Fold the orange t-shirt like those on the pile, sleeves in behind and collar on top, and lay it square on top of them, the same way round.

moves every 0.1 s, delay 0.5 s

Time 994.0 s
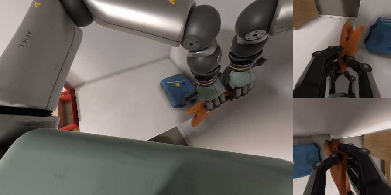C559 R594598314540591488534473410005t500493642i523502643m500517648r477508645e604489275 L565598301548587492467526591004t500508643i523493645m500486648r477493645e459523327

L499499499i500501500m500510497
Lt500493497
hold
L498499499r500503499
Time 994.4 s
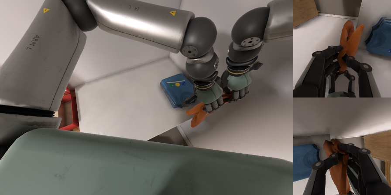C559 R595600314540591488534473410005t500493642i523502643m500517648r477508645e605491276 L565599301549587493467527590004t500508643i523493645m500486648r477493645e459525328

L497499498
hold
Lm500510496
hold
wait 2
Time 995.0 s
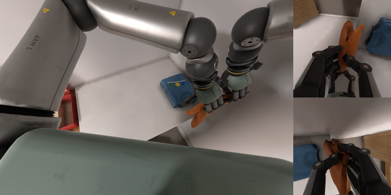C559 R595600314540591488534473410005t500494642i523502643m500517648r477508645e604491276 L565600301549587493467527590004t500508644i523492646m500486648r477491646e459525328

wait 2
R498504499500499500500 L498504499
R496510499 L497509500
R496512500e495505510 L496512500500500501500
R496511500500500500500 L496512500e500504501
R495511499 L496511499e500504501
R495512499500500501500 L496511499500500500500
R496512500 L497511499
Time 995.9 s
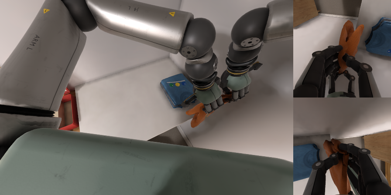C559 R594601314540591488535473410005t500494642i523502643m500517648r477508645e605492278 L565601301549587492467527590004t500508644i523492646m500486648r477491646e459526328

R497510500t500515492 L497510500499500500500
R497506499 L498506500
L498502500500500500500
Ri500497499
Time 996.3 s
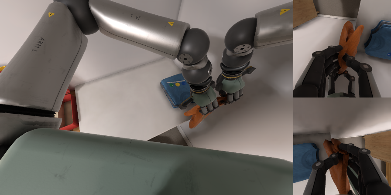C559 R592607314539591488535473410005t500494642i523502643m500517648r477508645e603494281 L564607301548587492466526590004t500508644i523492646m500486648r477491646e459528329

hold
R499499499499500500500
R499499499r500491496
hold
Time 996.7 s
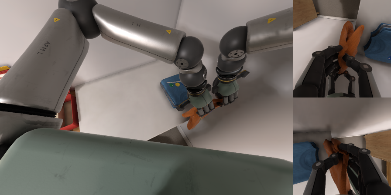C559 R592611314539591488535473410005t500494642i523502643m500517648r477508645e603496283 L563611301548587491467527590004t500508644i523492646m500486648r477491646e459530329

hold
B501501500
B508505500
B520512500
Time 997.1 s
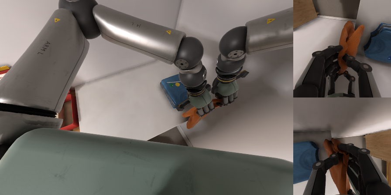C559 R592611314539591487535473410005t500494642i523501643m500517648r477508645e603496284 L563611302548588492467527590004t500508644i523492646m500486648r477491646e459530329

B531518500
L496500505 B536522500
B534521500
B525515500
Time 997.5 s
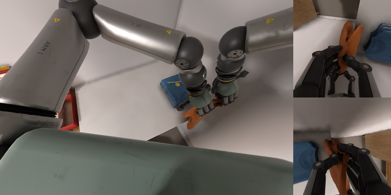C559 R592611314539591487535473410005t500494642i523501643m500517648r477508645e602496285 L563611302548588492467527590004t500508644i523492646m500486648r477491646e459530330

B510506500
hold
hold
R501499498
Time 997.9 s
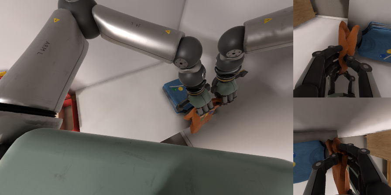C559 R591611314539591487535472411005t500494642i523501643m500517648r477508645e603496283 L563611302548587491466527590004t500508644i523492646m500486648r477491646e459530328

hold
hold
hold
hold
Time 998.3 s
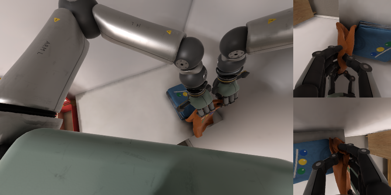C559 R592610313539591487535472410005t500494642i523501643m500517648r477508645e604496282 L563610300548587492467527590004t500508644i523492646m500486648r477491646e460530328

hold
hold
Rm500482493
hold
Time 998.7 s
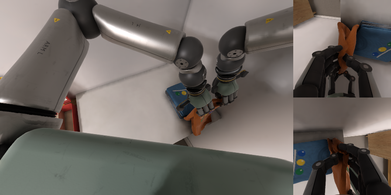C559 R592611314539591487535472411005t500494642i523501643m500517648r477508645e603496283 L563611301548587491466527590004t500508644i523492646m500486648r477491646e459530328

hold
hold
hold
R498499501 L498499501
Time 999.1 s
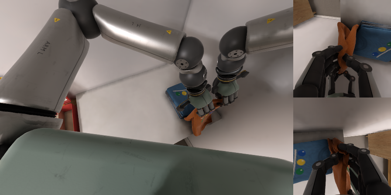C559 R592611314539591487535473410005t500494642i523501643m500517648r477508645e603496284 L563610301548588492467527590004t500508644i523492646m500486648r477491646e459530329

R496499505 L496499505
R494499510 L494500510
R493500513 L493500514
R492500516 L492500517
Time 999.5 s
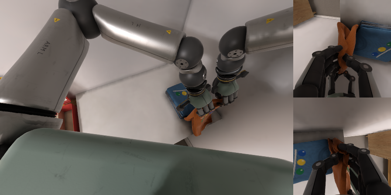C559 R592611314539591487535472410005t500494642i523501643m500517648r477508645e603496283 L563611301548588492467527590004t500508644i523492646m500486648r477491646e459530329

R491501519 L491501519499500500500
R491502520500500499500 L491502520
R491502520 L491503520
R491502520 L491503520500500499500
